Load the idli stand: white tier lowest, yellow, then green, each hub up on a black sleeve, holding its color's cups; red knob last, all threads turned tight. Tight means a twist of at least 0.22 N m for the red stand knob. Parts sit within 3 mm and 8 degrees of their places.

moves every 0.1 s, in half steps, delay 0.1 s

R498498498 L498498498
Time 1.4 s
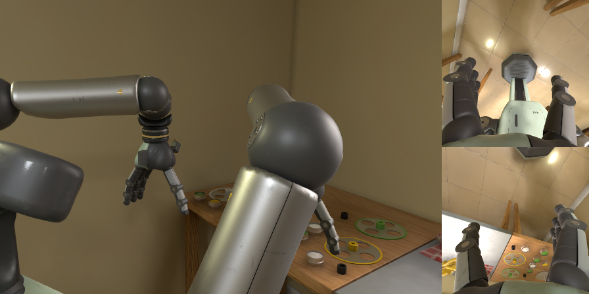C513 R542586419500600499413501549126t500425645i523574647m500574647r477574647e522523345 L466580452500600500587500451126t500576645i523426647m500426647r477426647e400519410

R498496498 L498496498
R498488498e499492504 L498490500e502492502
R498478500e501480504 L498480500e501480504
R496470499e501470504 L496470497e501470504
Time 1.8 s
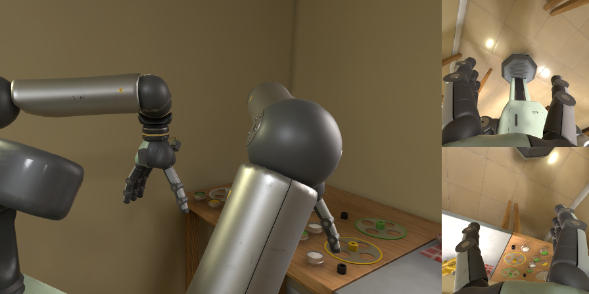C513 R542584419500600500413500549126t500425645i523574647m500574647r477574647e522521346 L466577452500600500587500452126t500576645i523426647m500426647r477426647e400517409

R496462497e501464504 L496462497e504464503
R498454498e497460506 L498454498e506460499
R498446498e489456509 L498446498e511456491
R498448498e491456509 L498448498e511458491
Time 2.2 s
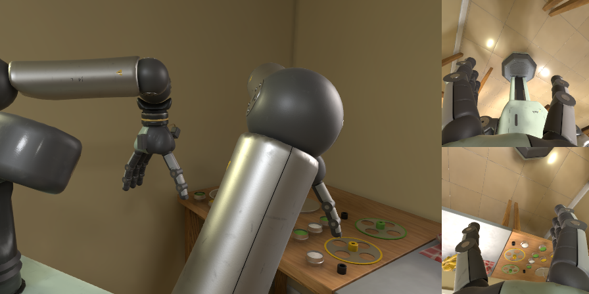C513 R542576419500600499413500549126t500425645i523574647m500574647r477574647e521514346 L466569452500600500587500452126t500576645i523426647m500426647r477426647e400511409

R498454500e497460506 L498454500e506460499
R498458500e501460506 L498458500e503460505
R498458500e501460504 L498460500e501460504
R498458500e499460504 L498458498e502460502
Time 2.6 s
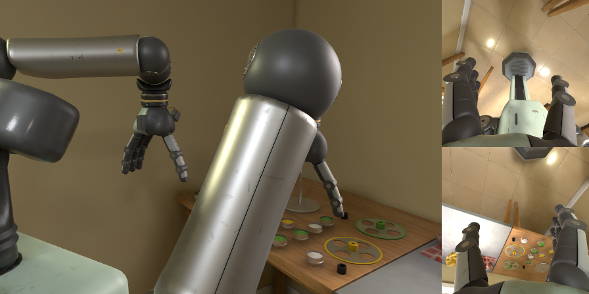C513 R542565419500600499413500549126t500425645i523574647m500574647r477574647e520502346 L466558452500600500587500451126t500576645i523426647m500426647r477426647e401499408

R498456498e497460506 L496456497e504460501
R496456497e499460504 L498458498e504460501
R496458497e499460504 L498458500e504460501
R498460498e501460504 L498458500e503460505
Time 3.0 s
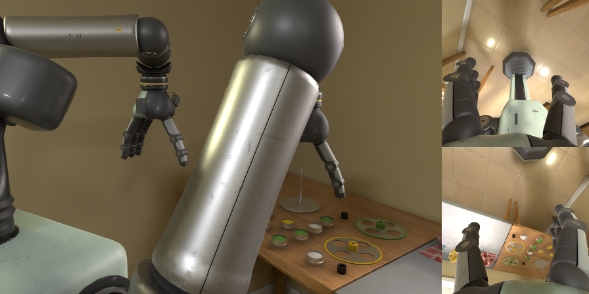C513 R542556419500600499413500549126t500425645i523574647m500574647r477574647e520495346 L466550452500600500587500452126t500576645i523426647m500426647r477426647e401492408

R498458498e501460506 L498458498e503460505
R498456500e499460506 L498456498e504460503
R498454500e499458506 L496456497e504458501
R498456498e501460504 L496456497e504458503
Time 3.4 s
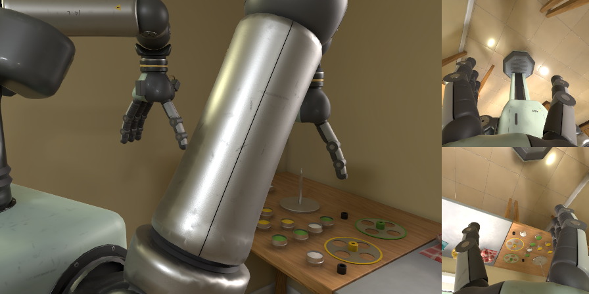C513 R542546419500600499413501549126t500425645i523574647m500574647r477574647e520484346 L466539452500600500587500451126t500576645i523426647m500426647r477426647e401480408

R496458497e501460504 L498458498e501460504
R496458497e499460506 L498458500e504460503
R498456500e499460506 L498458500e504460501
R498456500e499460506 L498456498e504460501
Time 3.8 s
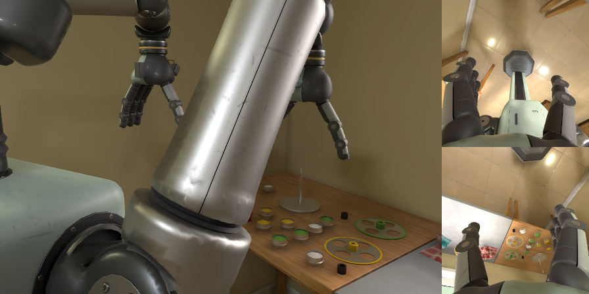C513 R542538419500600499413501549126t500425645i523574647m500574647r477574647e520477346 L466531452500600500587500452126t500576645i523426647m500426647r477426647e401473408

R498458498e501460504 L496458497e504460503
R498458498e501460504 L496458497e503460505
R498462498e506460503 L498462498e501460508
R496470497e512464500 L498470498e496462516
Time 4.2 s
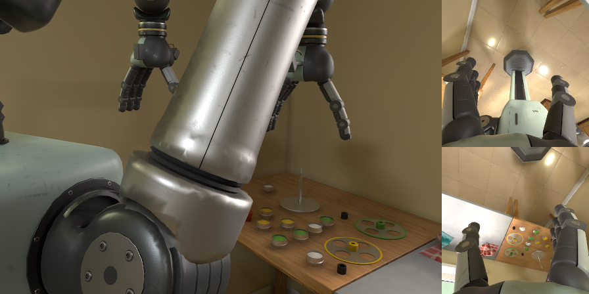C513 R543528419500600499413501549126t500425645i523574647m500574647r477574647e521466346 L466521452500600500587500452126t500576645i523426647m500426647r477426647e401462408

R496480497e510476501 L496480499e496476514
R498490498
L498496498
hold
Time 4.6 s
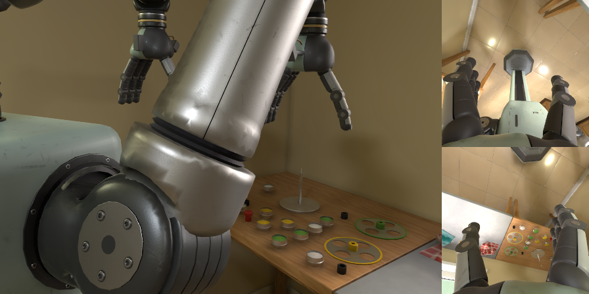C513 R542526419500600499413500549126t500425645i523574647m500574647r477574647e522462345 L466519452500600500587500451126t500576645i523426647m500426647r477426647e400459410

hold
R496496497
hold
B502500500
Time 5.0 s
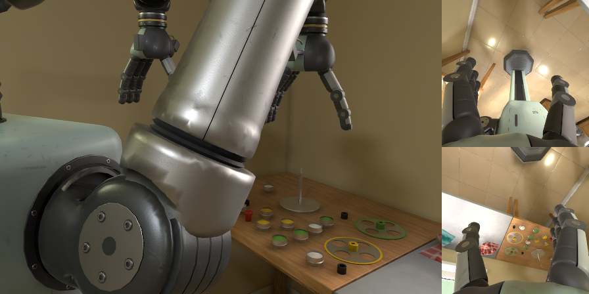C513 R542526419500600499413501549126t500425645i523574647m500574647r477574647e522462345 L466519452500600500587500452126t500576645i523426647m500426647r477426647e400459410

B505501500
B510501501
B515502501
B520502501
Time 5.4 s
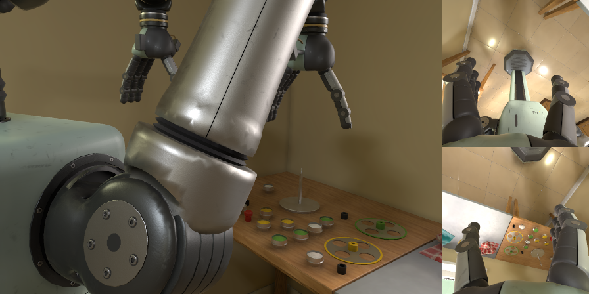C513 R544525422500600500413500549126t500425645i523574647m500574647r477574647e523462350 L467519455500600500588500452126t500576645i523426647m500426647r477426647e402459413

B524503501
B529503502
B533504503
B536504503
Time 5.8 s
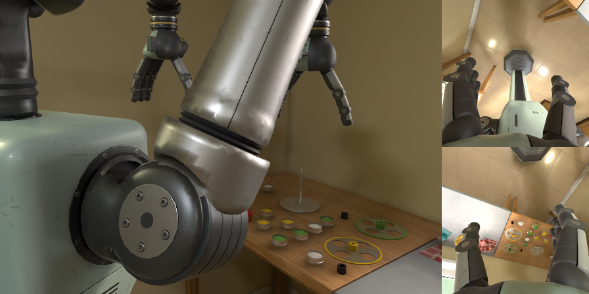C513 R548526435500600500412500548126t500425645i523574647m500574647r477574647e528462361 L471519467500600500588500452126t500576645i523426647m500426647r477426647e406459425

B539505502
B543505502
B547506503
B550506504
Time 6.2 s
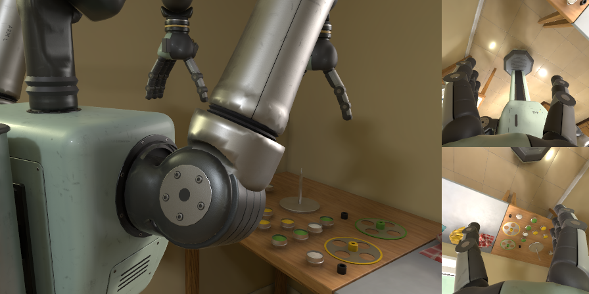C513 R553526450500600500412500548126t500425645i523574647m500574647r477574647e533462374 L476519482500600500588500453126t500576645i523426647m500426647r477426647e411459437

B553506504
B555506503
B557506503
B557507504
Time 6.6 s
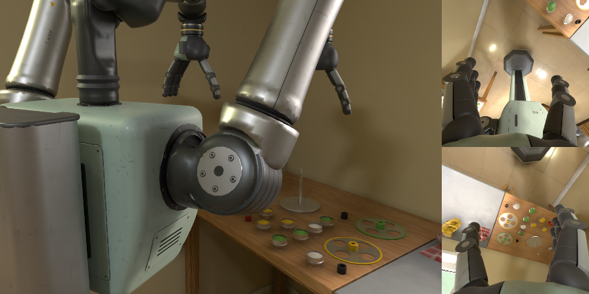C513 R562526477500600499412501547126t500425645i523574647m500574647r477574647e544462403 L485519508500600500589500454126t500576645i523426647m500426647r477426647e421459464

B558507504
B559507504
B560507504
B559507504
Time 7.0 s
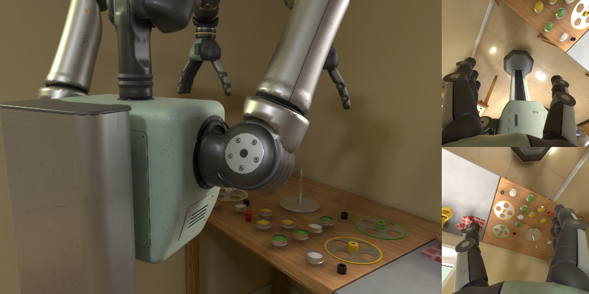C513 R570526502500600499411500545126t500425645i523574647m500574647r477574647e553462428 L493519532500600500589500455126t500576645i523426647m500426647r477426647e429459488

B559507504
B558507504
B557507504
B555506503
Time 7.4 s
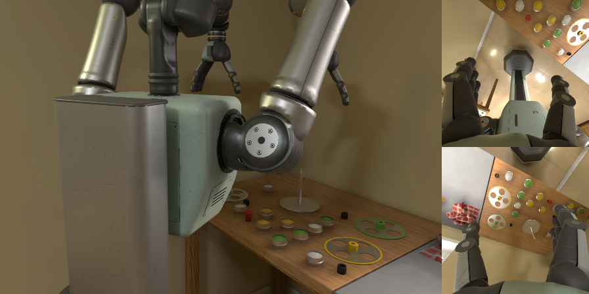C513 R578526528500600499410501544126t500425645i523574647m500574647r477574647e562462453 L500519557500600500590500456126t500576645i523426647m500426647r477426647e437459511

B553506503
B552506503
B549506504
B545505503
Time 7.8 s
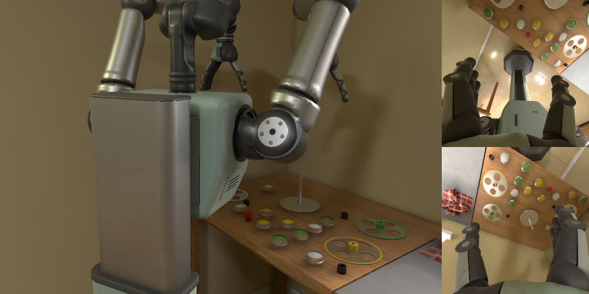C513 R585526550500600499410500544126t500425645i523574647m500574647r477574647e569462476 L507519579500600500590500457126t500576645i523426647m500426647r477426647e444459532

B542505503
B539505502
L497498495 B535504502
B530503502
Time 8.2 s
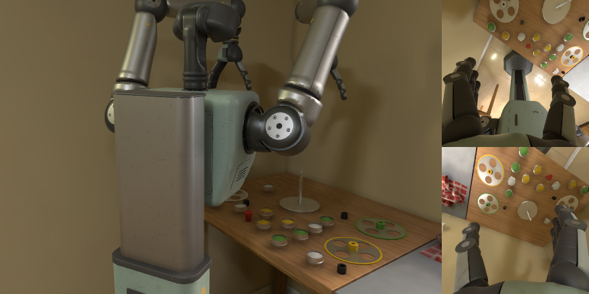C513 R590526566500600499410501543126t500425645i523574647m500574647r477574647e573462489 L511519594500600500590500457126t500576645i523426647m500426647r477426647e448459545

B527503502
B523503502
B518502501
B513501501
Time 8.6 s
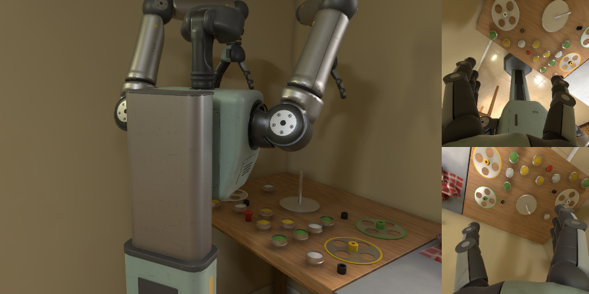C513 R593526578500600499409501542126t500425645i523574647m500574647r477574647e578462503 L514519605500600500591500458126t500576645i523426647m500426647r477426647e452459558

B508501500
hold
hold
hold
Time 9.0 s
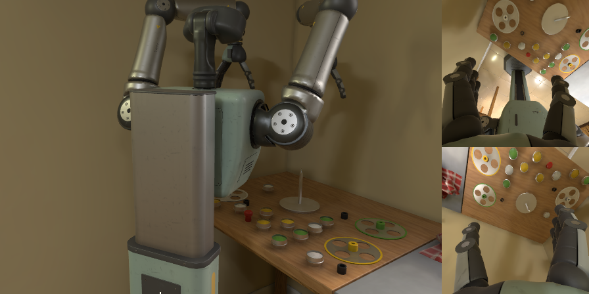C513 R593526579500600499409501542126t500425645i523574647m500574647r477574647e578462504 L515519607500600500591500458126t500576645i523426647m500426647r477426647e452459560

hold
hold
hold
Li500496498r500496498
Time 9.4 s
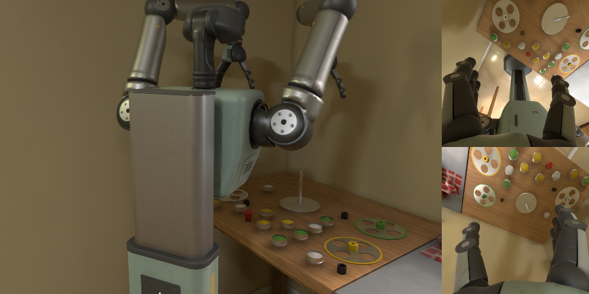C513 R594526580500600499409501542126t500425645i523574647m500574647r477574647e578462505 L515519607500600500591500458126t500576645i523426647m500426647r477426647e452459560

Li500487494r500487494
Li500481490r500481490
Li500477486r500477486
Li500483488r500483488
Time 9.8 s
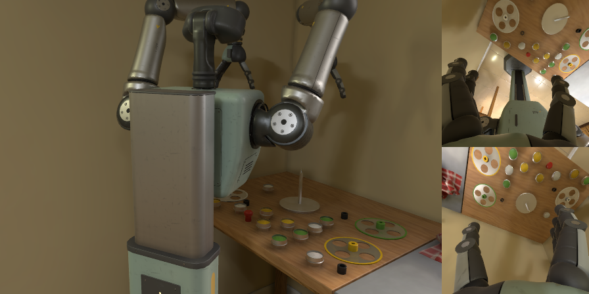C513 R593526579500600499409501542126t500425645i523574647m500574647r477574647e578462505 L515519607500600500591500458126t500576645i523408637m500426647r477408637e452459560

Li500490492r500490492
hold
hold
L499516496498496502500t500498500m500502500
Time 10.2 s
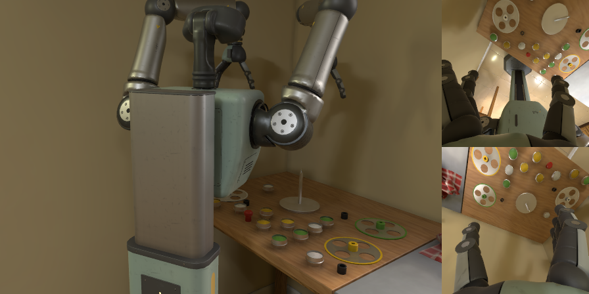C513 R594526580500600499409500542126t500425645i523574647m500574647r477574647e578462505 L515519607500600500591500458126t500576645i523398630m500426647r477398630e452459560

L501538496495492503500t500495500m500505500e495508524
L504562501492488503500t500492500m500508500e494518544
L506576503490486503500t500490500m500509500e497530564
L505586505487484504500t500490500m500510500
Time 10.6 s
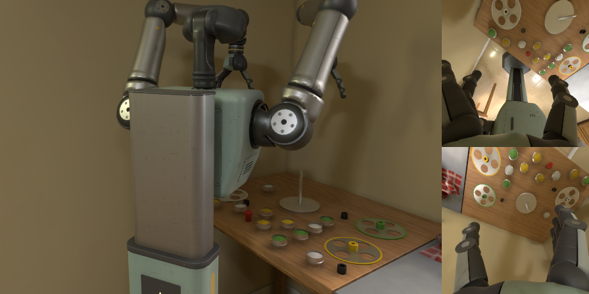C513 R594526579500600500409500542126t500425645i523574647m500574647r477574647e578462505 L516531607498600494594500466115t500568645i523398629m500435647r477398629e451462569

L507590505485482504500t500491500m500510500
L508594503485482504500t500493500m500511500
L508592501488484502500t500494500m500511500
L506592503488484502500t500494499m500511500
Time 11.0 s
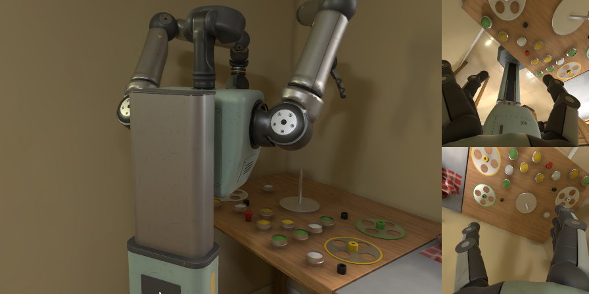C513 R594526580500600499409501542126t500425645i523574647m500574647r477574647e578462505 L518552608496598483598500478093t500558646i523398629m500448647r477398629e452473585

L505590505486482502500t500493499m500511500
L508592503486482500500t500493500m500511500
L508592503486482500500t500492500m500512500
L505594505486482500500t500491500m500505500
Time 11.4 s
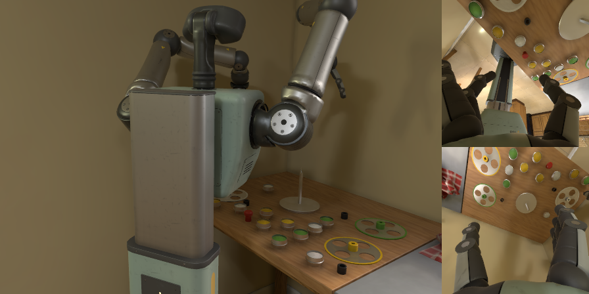C513 R593526580500600499409501542126t500425645i523574647m500574647r477574647e578462505 L520572609497596472600500491073t500551645i523398629m500461647r477398629e452486598

L505592505486484500500t500491500m500505500
L508590503486484500500t500491500
L508592503486482498500t500491500
L507592505486482498500t500501500
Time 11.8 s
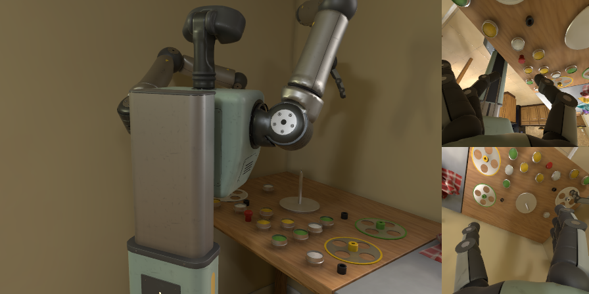C513 R594526580500600499409501542126t500425645i523574647m500574647r477574647e578462504 L522593611502592461600500504059t500541645i523398629m500465647r477398629e453502607

L505592505486482498500t500493499i500502502m500513497r500502502
L506592503486482498500t500499500i500499500m500501500r500499500
L508590503488484496500t500495499
L509586505488484496500t500497500
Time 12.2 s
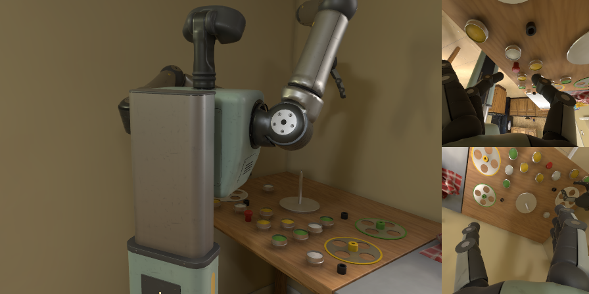C513 R593526580500600499409501542126t500425645i523574647m500574647r477574647e578462504 L524613612508587452599500517052t500538645i523398630m500469646r477398630e454518614

L513580506488484496500m500497500
L519570509490488497500
L525556511494492497500
L527536512498494500500
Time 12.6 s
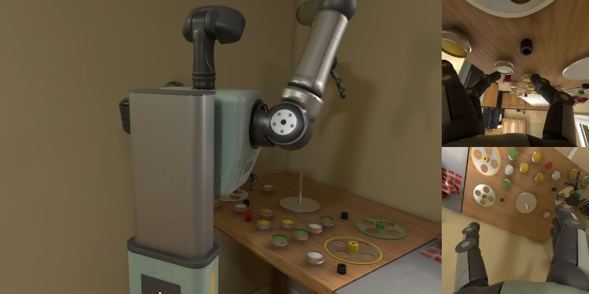C513 R593526580500600499409501542126t500425645i523574647m500574647r477574647e578462504 L527628614514583446597500526052t500536645i523398630m500466647r477398630e456530615

L525518511500498500500
L515504506
hold
L498498498
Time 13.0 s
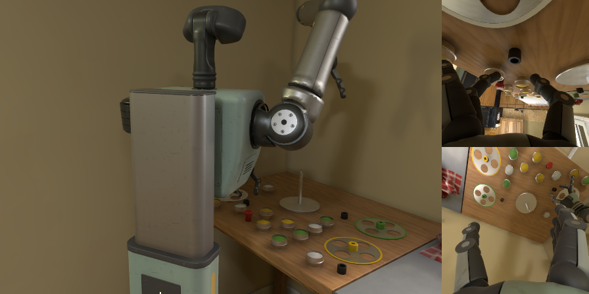C513 R594526580500600499409501542126t500425645i523574647m500574647r477574647e578462504 L532632616515583446596500527052t500536645i523398630m500466647r477398630e463534614

R496498497
hold
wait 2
L497496495
hold
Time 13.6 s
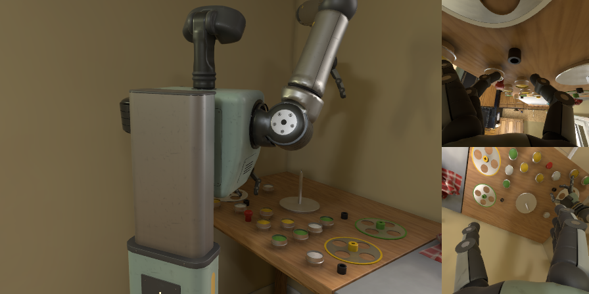C513 R593526580500600499409501542126t500425645i523574647m500574647r477574647e578462504 L532632616515583446596500527052t500536645i523398630m500466647r477398630e463534614

hold
hold
L496508501t500498500m500502500
L494518503t500495500m500505500
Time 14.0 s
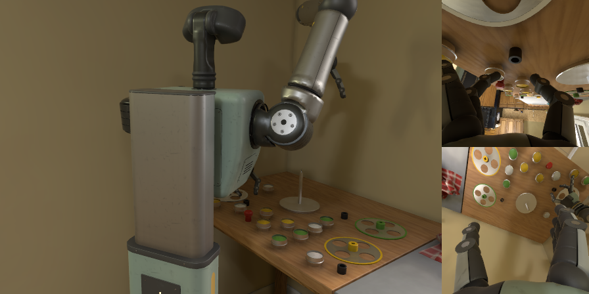C513 R593526579500600499409501542126t500425645i523574647m500574647r477574647e578462504 L532631616515583446596500527052t500536645i523398630m500466647r477398630e463534614

L492532503t500491500m500509500
L494542501t500489500m500511500
L496536499t500488500m500511500
L498522498t500494500m500505500
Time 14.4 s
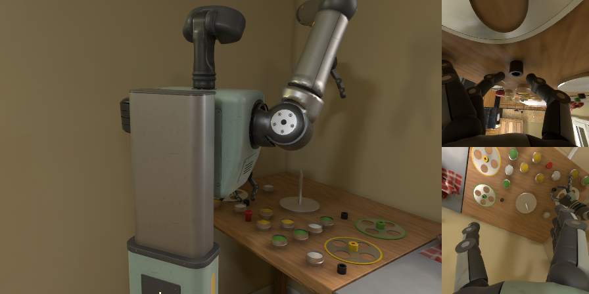C513 R593526580500600499409501542126t500425645i523574647m500574647r477574647e578462504 L531639617515583446596500527034t500527645i523398630m500475647r477398630e464538614

L498508498t500496499i500501500m500506498r500501500
Lt500499500i500499499m500501500r500499499
Lt500496500m500504500
Lt500495500
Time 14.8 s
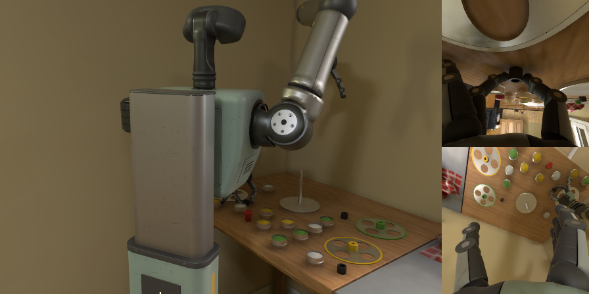C513 R593526579500600499409501542126t500425645i523574647m500574647r477574647e578462504 L531641617515583446596500527024t500522645i523400632m500481646r477400632e465540614

Lt500498499
Lt500495498i500500499m500508497r500500499
Lt500492497i500504503m500514495r500504503
Li500507505m500514495r500507505
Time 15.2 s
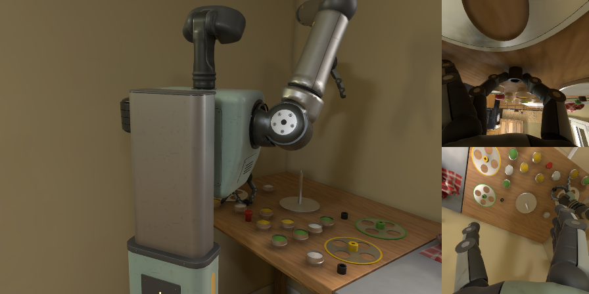C513 R593526580500600499409501542126t500425645i523574647m500574647r477574647e578462504 L531641617515583446596500527020t500520645i523401632m500482646r477401632e465540614

Lt500492497i500498498r500498498
Li500498498m500512495r500498498
Li500498498r500498498
Li500498498r500498498
Li500498498r500498498
Li500498498r500498498
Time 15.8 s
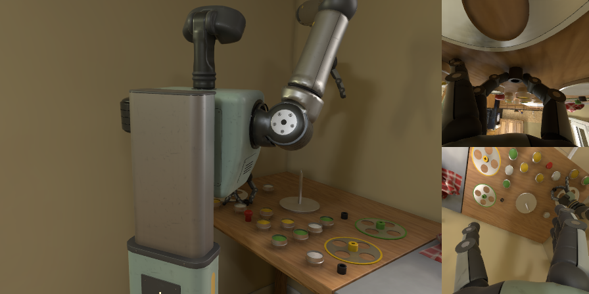C513 R593526580500600499409501542126t500425645i523574647m500574647r477574647e578462504 L530641617515583446596500527019t500520644i523411640m500483646r477412640e465540614

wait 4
L498490498
L498476498
L500452498500498500500
L506432499500496500500
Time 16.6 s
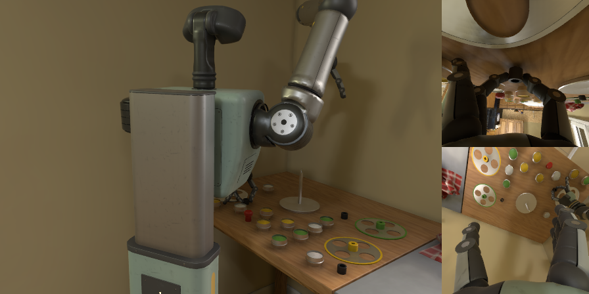C513 R593526580500600499409501542126t500425645i523574647m500574647r477574647e578462504 L531639617515583446596500527019t500520644i523412640m500483646r477412641e464539614

L527428498500488500500
L549432497500476500500
L567438495500468500500
L577440497500464500500
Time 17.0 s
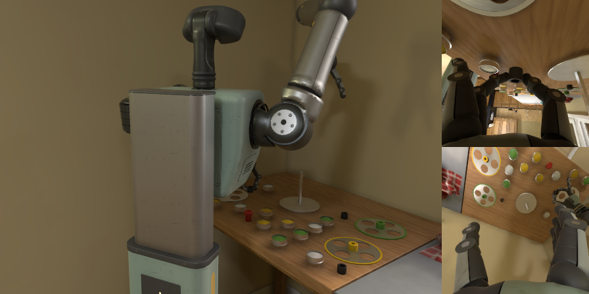C513 R593525579500600499409501542126t500425645i523574647m500574647r477574647e578462504 L538623617522583449592500539019t500520644i523412641m500483646r477412641e461532614

L581442495498462500500
L581442495498462500500
L582444493500462500500
L584442493502462500500
